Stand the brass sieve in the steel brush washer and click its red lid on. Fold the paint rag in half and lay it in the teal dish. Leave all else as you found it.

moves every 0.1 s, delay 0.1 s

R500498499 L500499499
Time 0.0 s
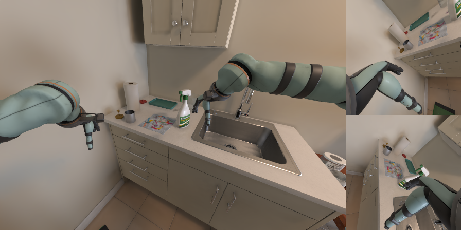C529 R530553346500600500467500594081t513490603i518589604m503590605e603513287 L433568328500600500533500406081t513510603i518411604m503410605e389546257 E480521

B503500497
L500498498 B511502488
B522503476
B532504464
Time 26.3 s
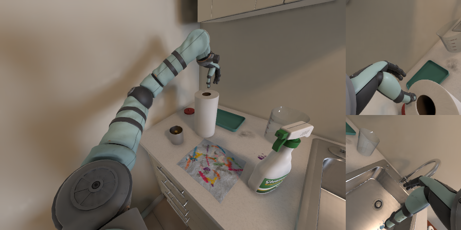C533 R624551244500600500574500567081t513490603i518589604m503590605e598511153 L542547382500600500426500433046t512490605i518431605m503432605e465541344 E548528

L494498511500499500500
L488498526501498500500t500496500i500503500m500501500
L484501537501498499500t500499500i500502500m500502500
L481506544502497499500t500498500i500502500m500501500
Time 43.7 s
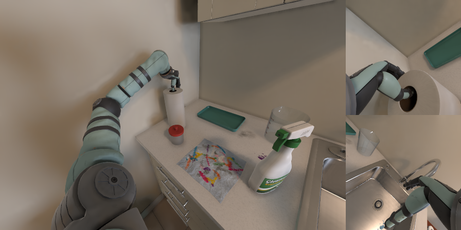C533 R624550244500600500574500567081t513490603i518589604m503590605e598511154 L498560401500600500453500412024t513480604i518444605m503444604e434546339 E548528

L499499499t500495499i500503499m500502499
Lt500501500i500499500m500499500
Lt500501500
Lt500501500i500498500m500498500
Lt500502500i500498500m500497500
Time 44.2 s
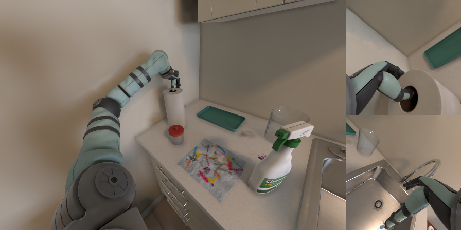C533 R624550244500600500574500567081t513490603i518589604m503590605e598511154 L498560402500600500453500412027t514482604i518443605m503442605e433546339 E548528

Lt500504500i500495500m500495500
Lt499509500i500489500m500491501
Lt499507500i500491500
Lt499504500m500494500
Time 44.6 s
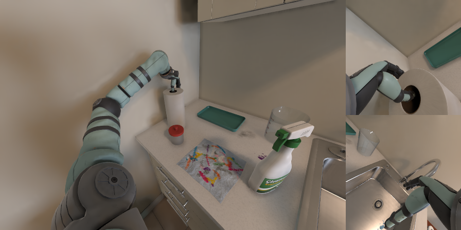C533 R624550244500600500574500567081t513490603i518589604m503590605e598511154 L498560402500600500453500412043t513489604i518433605m503434605e434546339 E548528

Lm500497500
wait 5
L500498498
hold
hold
L499485498
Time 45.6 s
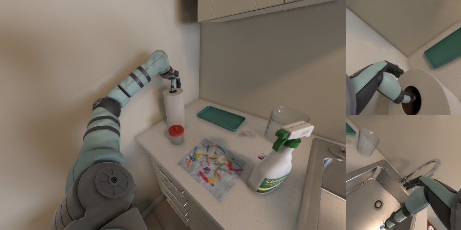C533 R624550244500600500574500567081t513490603i518589604m503590605e598511154 L498560401500600500453500412046t513490604i518432605m503432605e434546339 E548528

L499473498
L500470498
L500473498
L499483498
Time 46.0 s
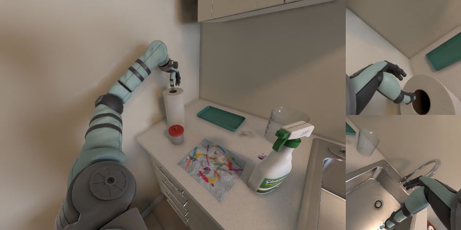C533 R624550244500600500574500567081t513490603i518589604m503590605e598511154 L498550401500600500453500412046t513490604i518432605m503432605e437544340 E548528

L499493498
hold
L499498499
L501498497
L509496490500502500500
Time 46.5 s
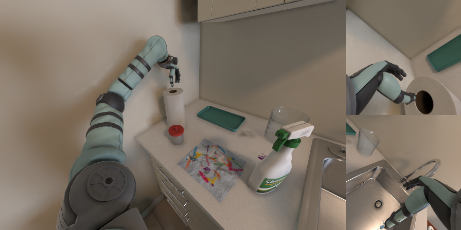C533 R624550244500600500574500567081t513490603i518589604m503590605e598511153 L498548401500600500453500412046t513490604i518432605m503432605e438542341 E548528

L518495482500505500500
L526497473500507500500
L531502467500509500500
L531510465500510500500
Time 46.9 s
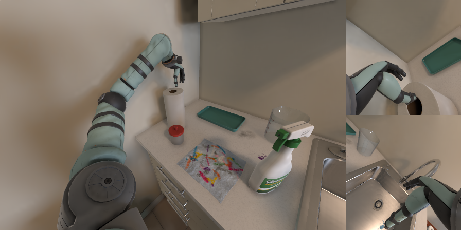C533 R624550244500600500574500567081t513490603i518589604m503590605e598511154 L507547392500600500446500416046t513490604i518432605m503432605e441543341 E548528

L529519466499511500500
L527526468499512499500
L525530471499513499500
L524531473499514500500e506523503
